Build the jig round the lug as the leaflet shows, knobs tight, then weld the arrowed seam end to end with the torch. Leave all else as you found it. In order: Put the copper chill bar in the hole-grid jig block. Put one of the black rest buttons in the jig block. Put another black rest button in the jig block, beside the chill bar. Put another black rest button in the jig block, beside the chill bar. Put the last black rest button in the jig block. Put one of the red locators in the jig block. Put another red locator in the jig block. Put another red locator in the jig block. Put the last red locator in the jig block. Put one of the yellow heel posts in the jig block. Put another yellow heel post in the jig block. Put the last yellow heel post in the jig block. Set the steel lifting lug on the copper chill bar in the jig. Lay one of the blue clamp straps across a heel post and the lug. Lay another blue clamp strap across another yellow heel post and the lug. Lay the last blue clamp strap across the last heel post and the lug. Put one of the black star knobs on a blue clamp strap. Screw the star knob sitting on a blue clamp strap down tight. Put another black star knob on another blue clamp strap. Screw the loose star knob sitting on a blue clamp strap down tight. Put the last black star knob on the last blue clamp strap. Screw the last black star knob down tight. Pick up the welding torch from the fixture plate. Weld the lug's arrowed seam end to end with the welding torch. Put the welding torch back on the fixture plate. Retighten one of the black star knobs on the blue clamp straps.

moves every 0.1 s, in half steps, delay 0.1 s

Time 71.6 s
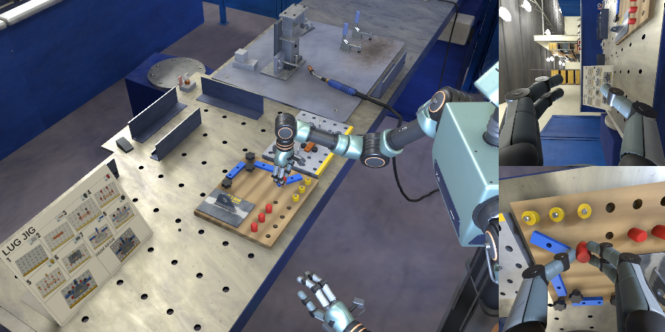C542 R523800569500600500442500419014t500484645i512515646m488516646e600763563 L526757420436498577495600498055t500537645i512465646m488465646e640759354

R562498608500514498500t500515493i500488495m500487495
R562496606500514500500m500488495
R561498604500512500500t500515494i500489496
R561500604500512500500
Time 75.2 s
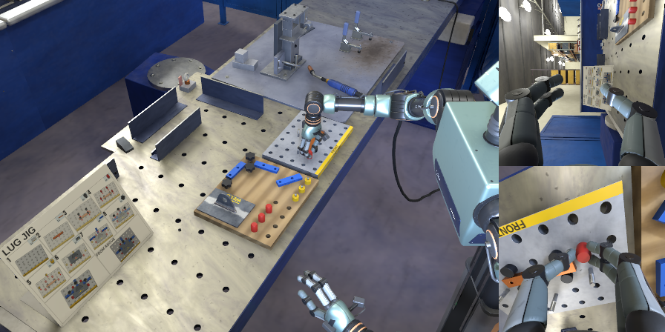C542 R549811612500600500428500431014t500484645i512515646m488516646e626745593 L526757420436498577495600498055t500537645i512465646m488465646e640759354

R502506498
hold
hold
R502498500
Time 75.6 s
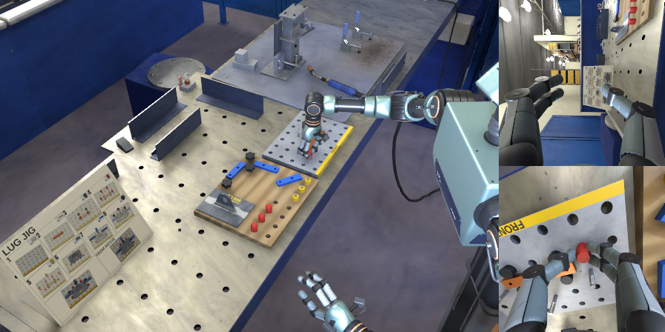C542 R549812612499600501428500431014t500484645i512515646m488516646e626746593 L526757420436498577495600498055t500537645i512465646m488465646e640759355

hold
hold
R502498498
hold
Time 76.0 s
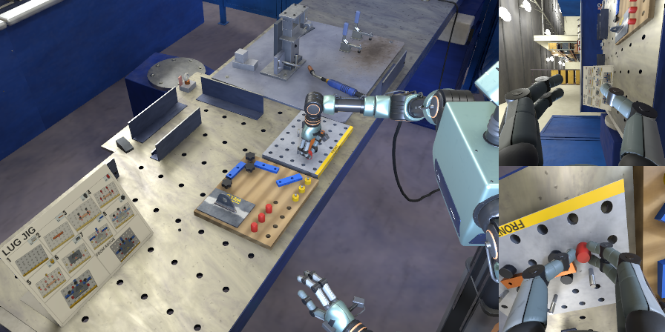C542 R549812612500600501428500431014t500484645i512515646m488516646e626746593 L526757420436498577495600498055t500537645i512465646m488465646e640759355

hold
Rt500508497i500494498m500494498
Rt500501500i500499500m500499500
Rt500498500i500502500m500501500
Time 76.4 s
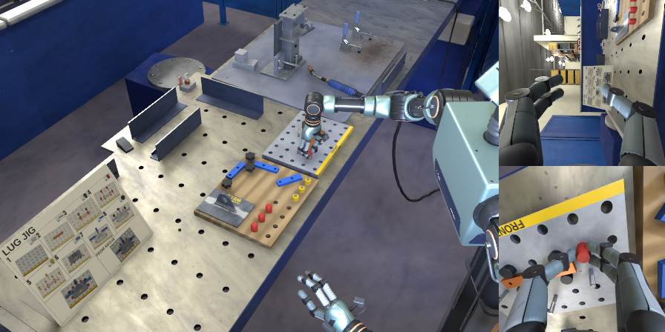C542 R549812612500600501428500431015t500483645i512515646m488516646e626746593 L526757420436498577495600498055t500537645i512465646m488465646e640759354

Rt500497500i500503500m500503500
Rt500497500i500504500m500504500
Rt500495500i500506500m500506500
Rt500495500m500504500
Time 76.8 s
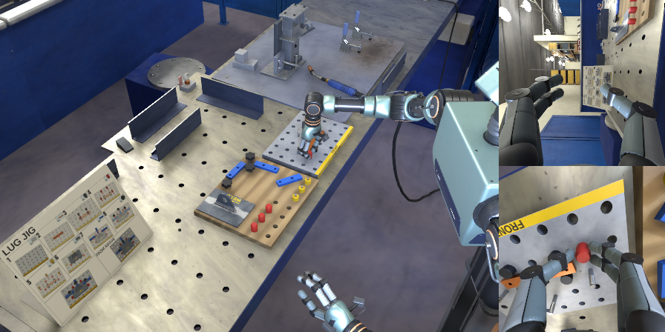C542 R549812612500600501428500431023t500480645i512519646m488520646e626746593 L526757420436498577495600498055t500537645i512465646m488465646e640759354

hold
hold
hold
R502496498
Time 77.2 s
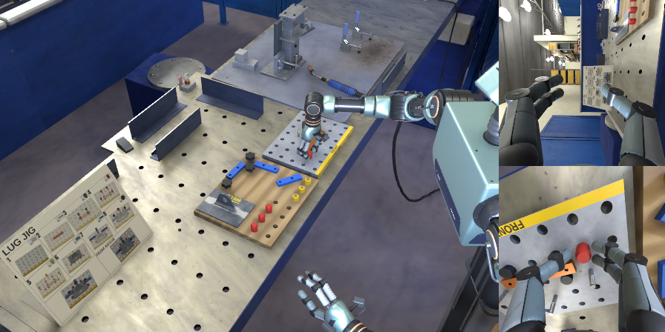C542 R549812612500600500428500431029t500476645i512522646m488523646e626746593 L526757420436498577495600498055t500537645i512465646m488465646e640759354

hold
R504486499
R504468499
R496456489500502502500
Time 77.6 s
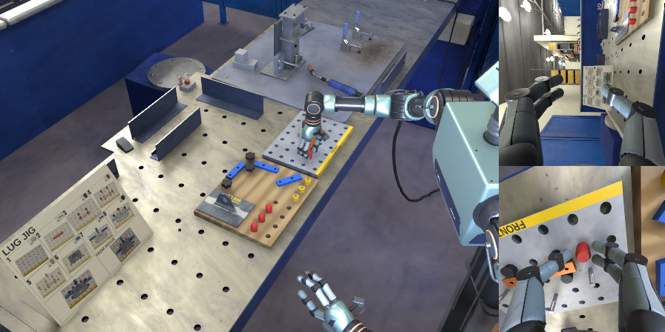C542 R549809612500600501428500431030t500476645i512523646m488523646e627744594 L526757420436498577495600498055t500537645i512465646m488465646e640759354

R484452468
R467462440500504500500
R452478413
R445492399500506500500
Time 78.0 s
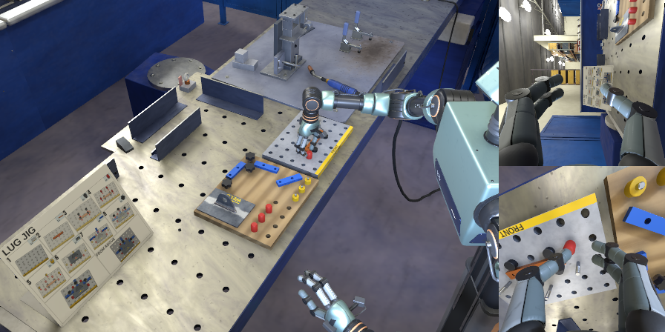C542 R542802601499600500426500432030t500476645i512523646m488523646e621748590 L526757420436498577495600498055t500537645i512465646m488465646e640759355

R443496397500506500500
R444498395500506500500
R445498397500506500500
R444498395500506500500
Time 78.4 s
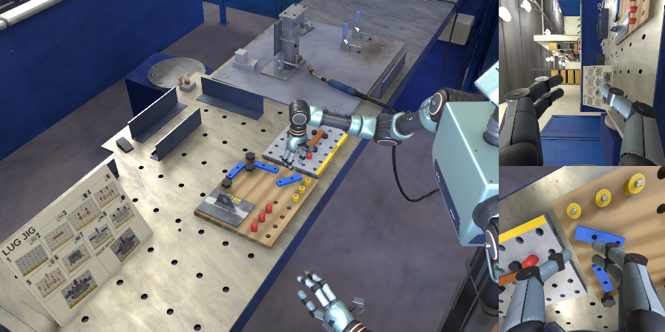C542 R530802579499600500423500436030t500476645i512523646m488523646e608760572 L525757420436498577495600498055t500537645i512465646m488465646e640759354

R444498395500504500500
R442498394500504500500
R443498399500506500500
R443498399500506500500
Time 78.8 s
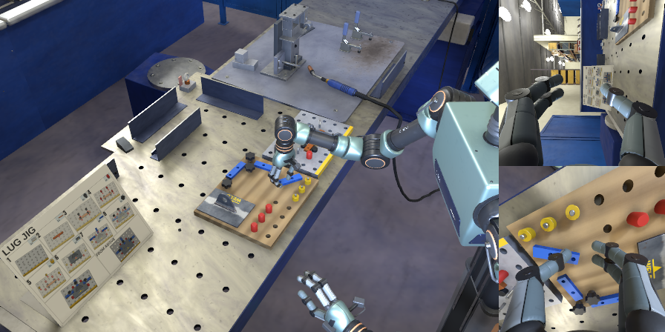C542 R517802558500600500421500439030t500476645i512523646m488523646e593764551 L525757420436498577495600498055t500537645i512465646m488465646e640759354

R445498397500506500500
R445498399500506500500
R445498397
R445498399500504502500
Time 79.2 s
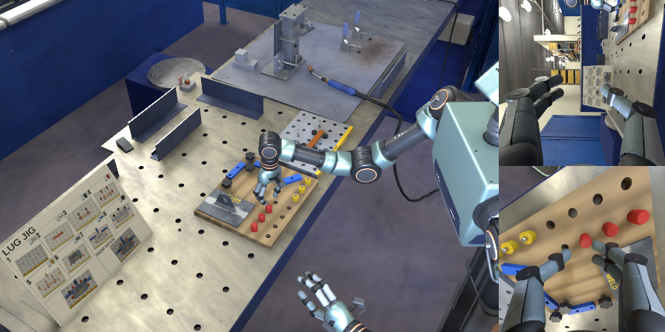C542 R504802536501600500419501442030t500476645i512523646m488523646e581759533 L526757420436498577495600498055t500537645i512465646m488465646e640759354

R446502404500506502500
R456510422
R473520450500502500500
R488520477
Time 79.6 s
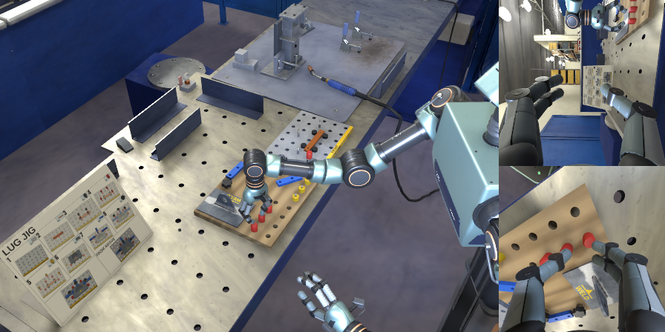C542 R494804520501600500417501444030t500476645i512523646m488523646e573751522 L525757420436498577495600498055t500537645i512465646m488465646e640759354

R497510493
hold
R504498503
hold
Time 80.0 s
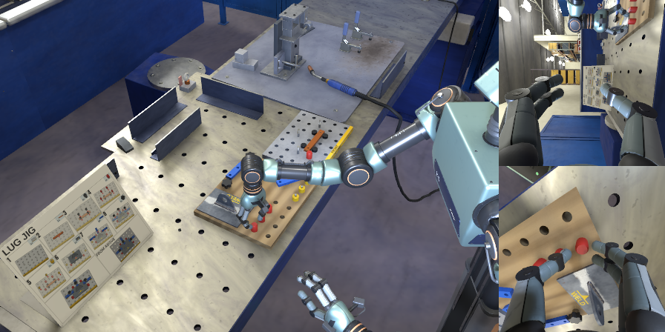C542 R493806519501600500417501444030t500476645i512523646m488523646e573750522 L526757420436498577495600498055t500537645i512465646m488465646e640759354

hold
hold
R501498504
hold
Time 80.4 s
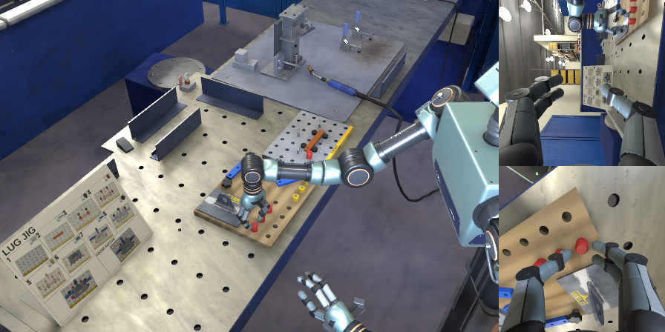C542 R493806519500600500417501444030t500476645i512523646m488523646e573750522 L526757420436498577495600498055t500537645i512465646m488465646e640759354

hold
hold
R504506503
R504514503
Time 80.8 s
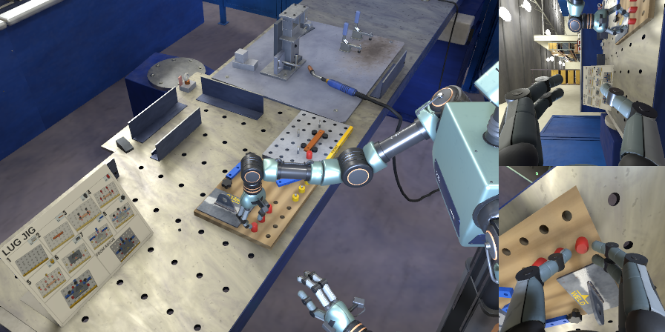C542 R493806519500600500417500444030t500476645i512523646m488523646e573750522 L526757420436498577495600498055t500537645i512465646m488465646e640759354

R504518503
R504518503
R504518503
R504516501
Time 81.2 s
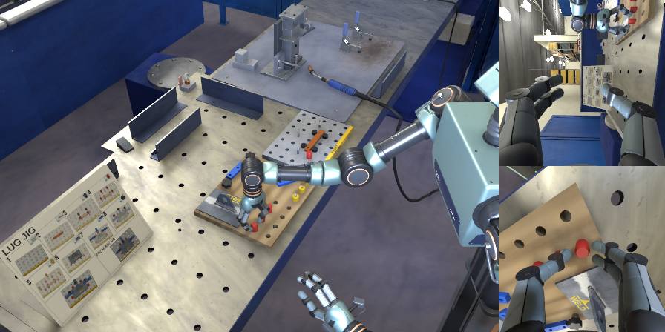C542 R493811519501600500417501444030t500476645i512523646m488523646e573750522 L526757420436498577495600498055t500537645i512465646m488465646e640759354

R504508501
hold
hold
Rt500504500i500496500m500497500
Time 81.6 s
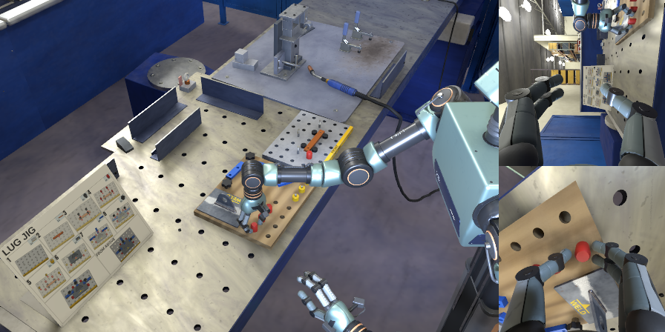C542 R493812519500600500417500444030t500476645i512523646m488523646e573750522 L526757420436498577495600498055t500537645i512465646m488465646e640759354

Rt500505500m500496500
Ri500496500
Rt500505500i500496500m500496500
Rt500505500i500496500m500496500
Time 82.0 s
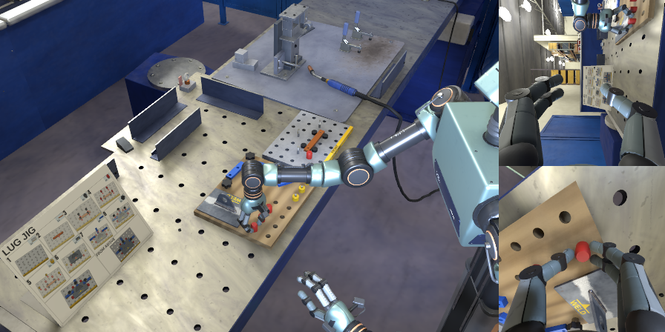C542 R493812519500600500417500444021t500481645i512518646m488519646e573750522 L526757420436498577495600498055t500537645i512465646m488465646e640759354

Rt500502500i500496500m500496500
Rt500504498i500497499m500498499
Rt500513494i500490496m500492497
R502496502t500522490i500484493m500486494
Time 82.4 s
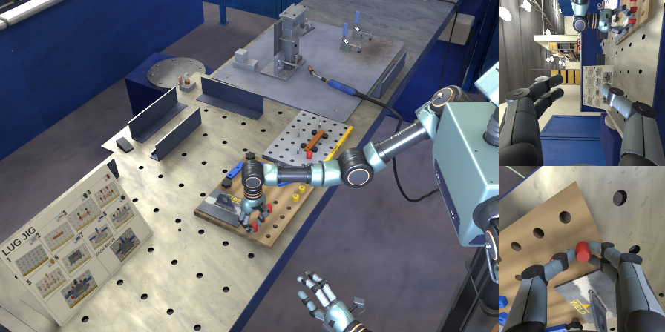C542 R493812519500600500417500444016t500483645i512517646m488516646e573750522 L526757420436498577495600498055t500537645i512465646m488465646e640759354

R502478502t500521490i500484493m500485494
R504454503t500518492i500484494m500486495
R508434512t500513494i500487495m500490496
R513428529t500513495m500491497
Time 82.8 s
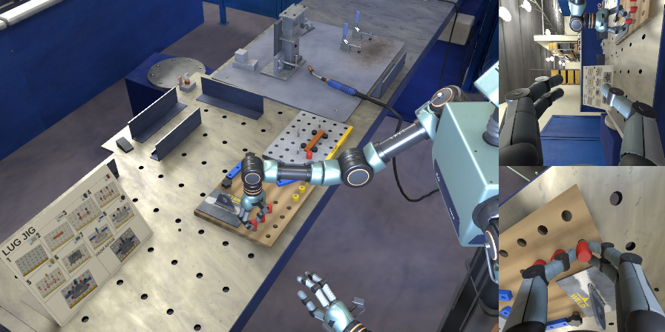C542 R494804520500600500417500444014t500485644i512516646m488515646e573751522 L525757420436498577495600498055t500537645i512465646m488465646e640759354

R524444566500502500500t500515494i500486495m500489496
R533462600t500517492i500485494m500488495
R541482620t500519491i500483493m500486495
R542492625i500484494m500487495
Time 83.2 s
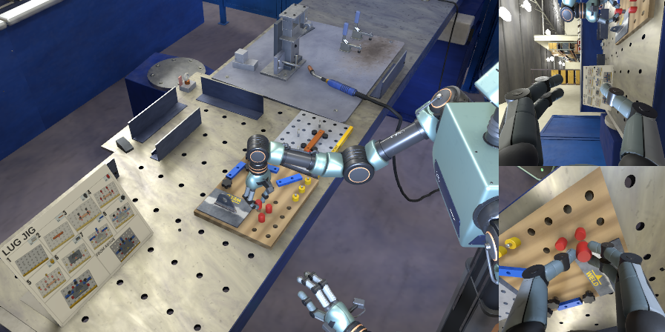C542 R500796538500600500417500445014t500485645i512516646m488515645e577755534 L526757420436498577495600498055t500537645i512465646m488465646e640759354

R542498625t500518492
R542498625
R543498623
R543498623
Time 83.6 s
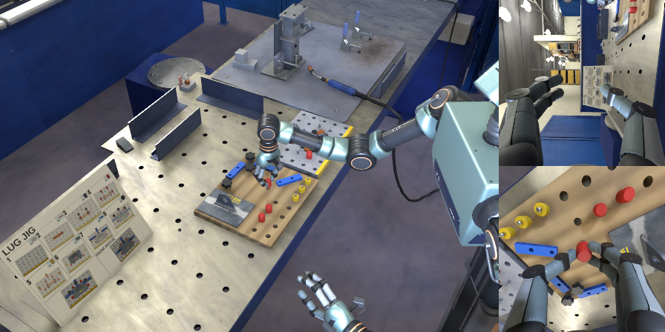C542 R509796563500600500417500445014t500485645i512516646m488515646e585757553 L526757420436498577495600498055t500537645i512465646m488465646e640759354

R543498623
R542498625
R543498623
R542498625t500517493m500488496
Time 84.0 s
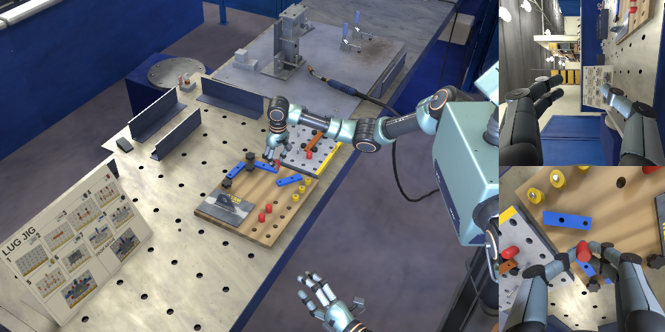C542 R517796589500600500417500445014t500485645i512516646m488515646e593753570 L526757420436498577495600498055t500537645i512465646m488465646e640759354

R543498623
R545496623
R543496621
R542498616t500516493i500485494m500489495
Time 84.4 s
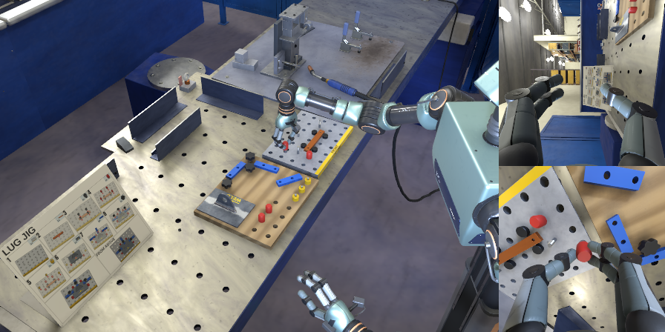C542 R526796615500600500417500445014t500485645i512516646m488515646e599745583 L526757420436498577495600498055t500537645i512465646m488465646e640759354

R539512612t500515493i500486494
R535530601m500489496
R524544566m500490496
R511544527
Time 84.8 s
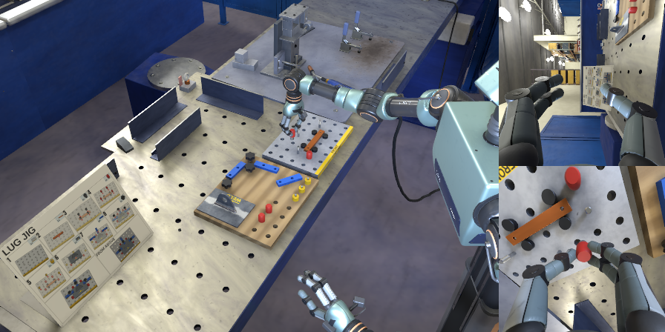C542 R533802635500600499416500445014t500485645i512516646m488515646e596737587 L526757421436498577495600498055t500537645i512465646m488465646e640759354

R505528505
hold
R503496496
hold
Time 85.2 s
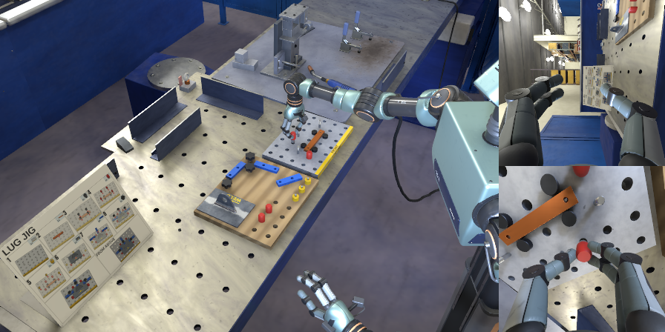C542 R534806636500600500417500445014t500485645i512516646m488515646e595737586 L525757420436498577495600498055t500537645i512465646m488465646e640759354

hold
hold
R503498496
R503496495
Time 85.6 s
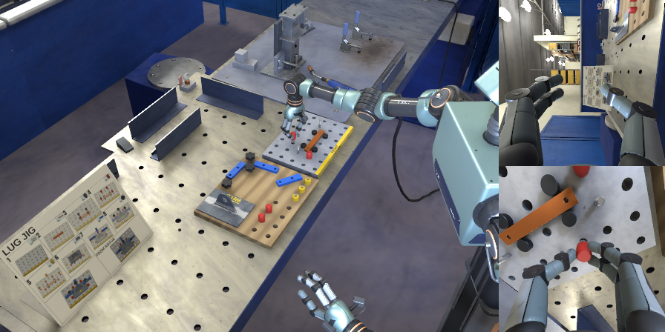C542 R534806636500600500417500445014t500485645i512516646m488515646e595738586 L526757420436498577495600498055t500537645i512465646m488465646e640759354

hold
hold
hold
hold
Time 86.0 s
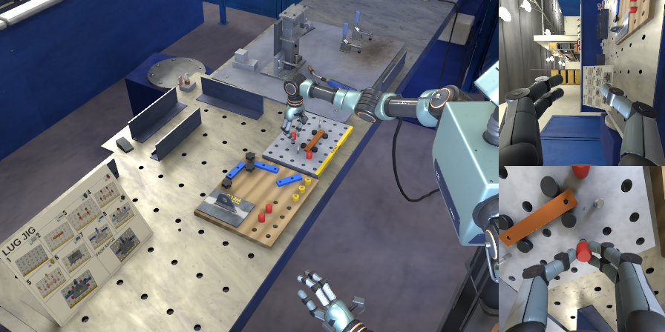C542 R534806636500600500417500445014t500485645i512516646m488515646e596738586 L526757420436498577495600498055t500537645i512465646m488465646e640759354

hold
hold
R503496496500500502500
R502498498499500504500
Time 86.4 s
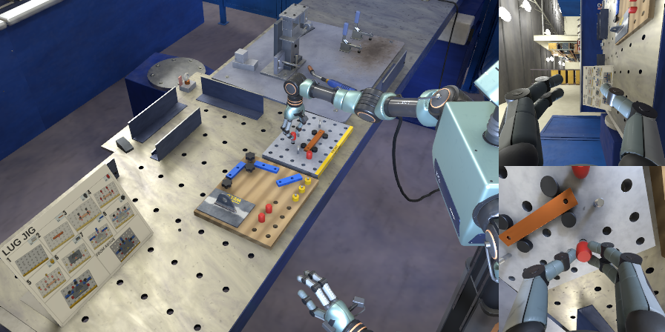C542 R534806636500600500417500445014t500485645i512516646m488515646e596738586 L526757420436498577495600498055t500537645i512465646m488465646e640759354

R504500499
R504504499
R502506498
R502508498
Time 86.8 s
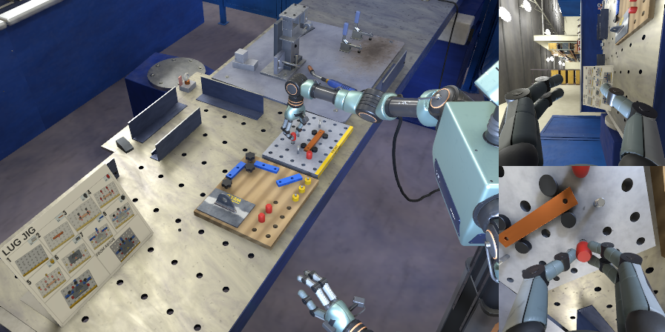C542 R534807636499600500417499445014t500485645i512516646m488515646e596738586 L526757420436498577495600498055t500537645i512465646m488465646e640759354

R502506498
R503506496
R503506496
R502506498i500485494m500489496
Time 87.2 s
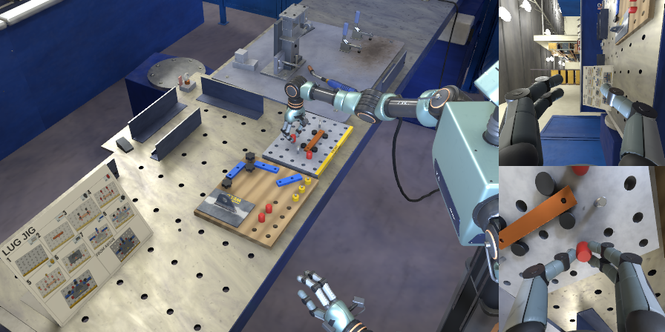C542 R534809636499600500417499445014t500485645i512516646m488515646e595739585 L526757420436498577495600498055t500537645i512465646m488465646e640759354

R502506498
R502506498
R503506496
R503506496
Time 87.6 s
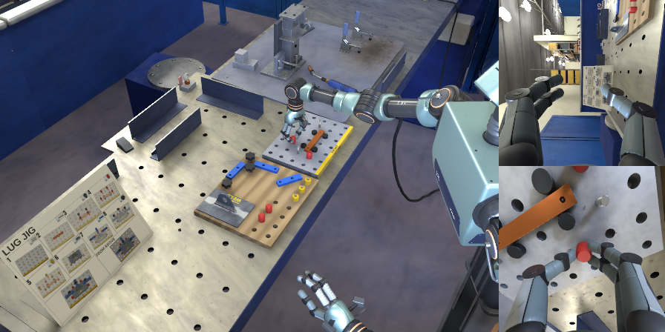C542 R534811636499600500417499445014t500485645i512516646m488515646e594738585 L526757420436498577495600498055t500537645i512465646m488465646e640759354

R502504498
R502502498
hold
hold
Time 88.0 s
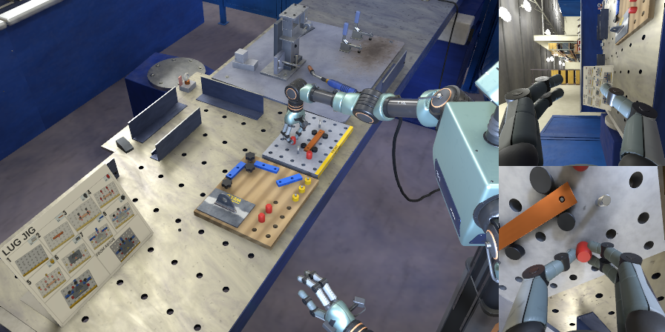C542 R534812636498600500416499445014t500485645i512516646m488515646e593738585 L526757420436498577495600498055t500537645i512465646m488465646e640759354

hold
R502498500
hold
hold
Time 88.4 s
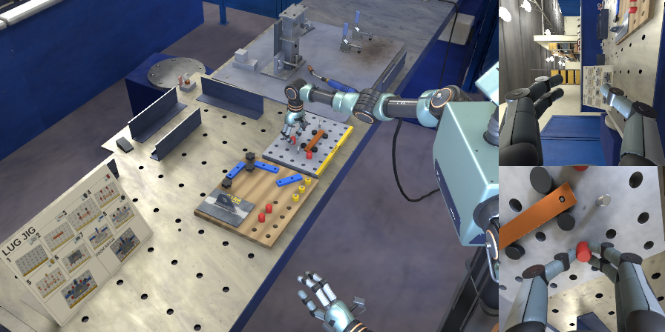C542 R534812636499600500417499445014t500485645i512516646m488515646e593737585 L526757420436498577495600498055t500537645i512465646m488465646e640759354

R502498498
Rt500514494i500486495
R502500498t500507498i500494498m500495499
R503500496t500499500i500501500m500501500
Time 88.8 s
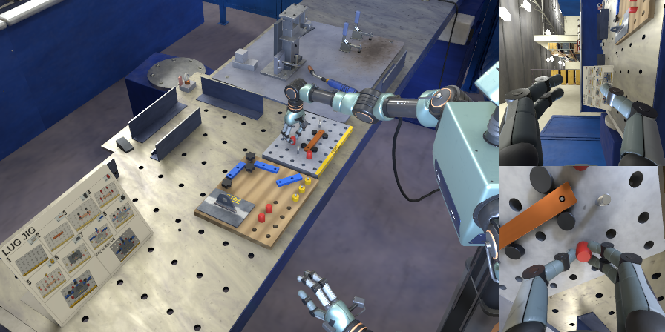C542 R534812636499600500417499445014t500484645i512516646m488515646e593737585 L526757420436498577495600498055t500537645i512465646m488465646e640759354

Rt500498500i500502500m500502500
Rt500497500i500503500m500503500
Rt500497500i500504500m500504500
Rt500495500i500505500m500505500
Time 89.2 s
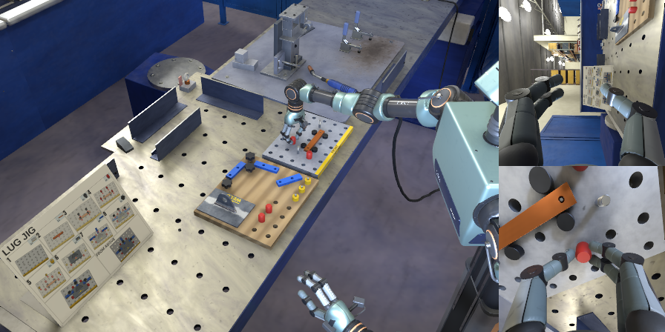C542 R534812636499600500417499445021t500481645i512519646m488518646e593738585 L526757420436498577495600498055t500537645i512465646m488465646e640759354

Rt500495500i500503500
Ri500502500
hold
hold
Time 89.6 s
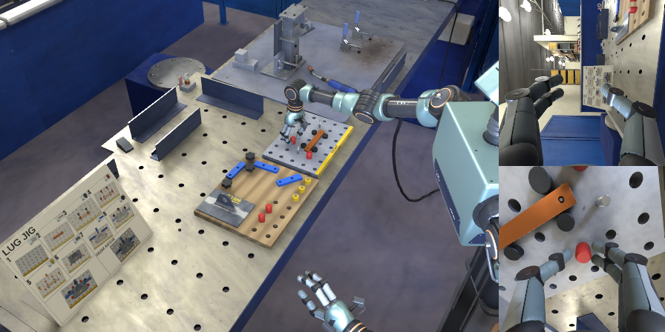C542 R534812636499600500417499445029t500476645i512522646m488522646e594738585 L526757420436498577495600498055t500537645i512465646m488465646e640759354

hold
R502496498m500501500
R502482498
R505464497
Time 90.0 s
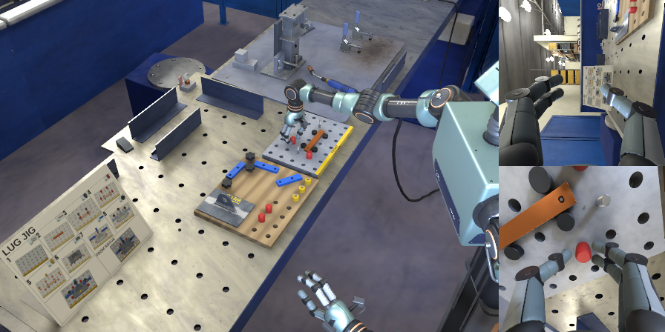C542 R534811636499600500417499445029t500476645i512523646m488523646e594738585 L526757420436498577495600498055t500537645i512465646m488465646e640759354

R499452484
R493448462
R483462431
R473480401
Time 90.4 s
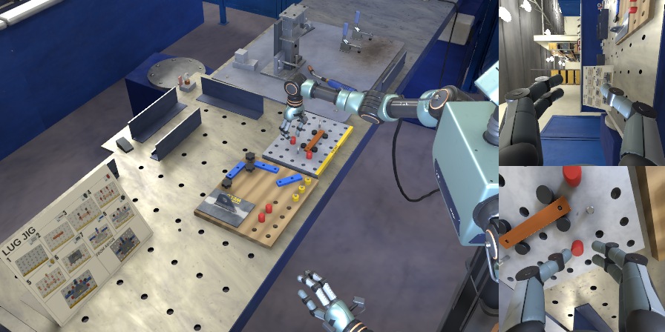C542 R532802629499600500417499445030t500476645i512523646m488523646e600742586 L526757421436498577495600498055t500537645i512465646m488465646e640759354

R467494381
R465496379
R466498383
R469498382
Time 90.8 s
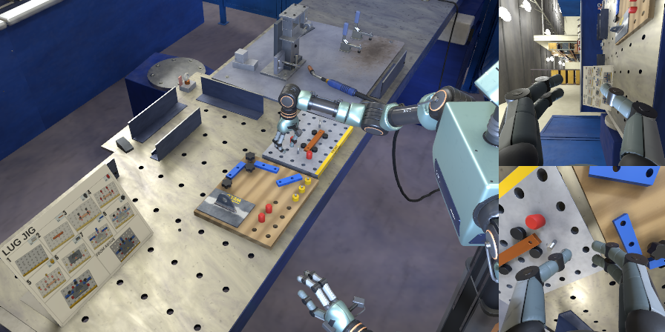C542 R524802604499600500417499445030t500476645i512523646m488523646e600751579 L525757420436498577495600498055t500537645i512465646m488465646e640759354

R469498382
R467498381
R467498381500498498500
R467498381
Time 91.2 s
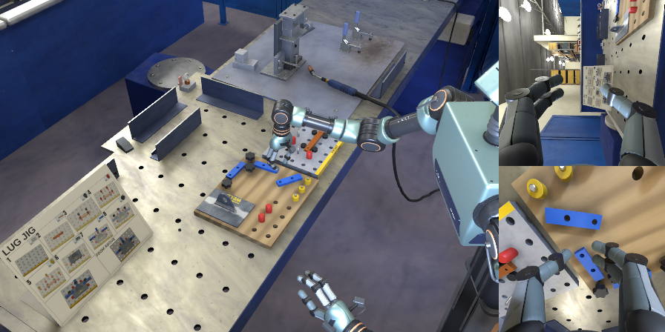C542 R516802580499600500417500445030t500476645i512523646m488523646e594758565 L526757420436498577495600498055t500537645i512465646m488465646e640759354

R465496381
R467498381
R468498385
R469498382
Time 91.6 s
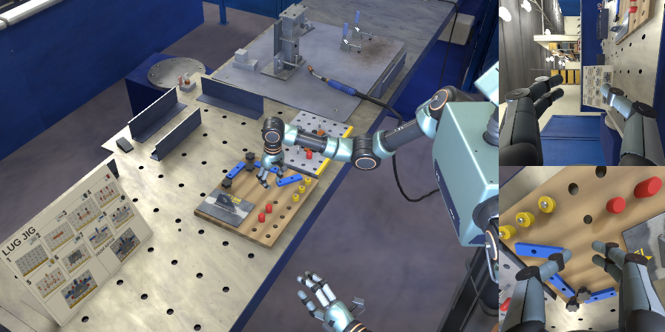C542 R508802554500600500417500444030t500476645i512523646m488523646e586760546 L526757420436498577495600498055t500537645i512465646m488465646e640759354

R469498388
R469504388
R476512414
R485520444
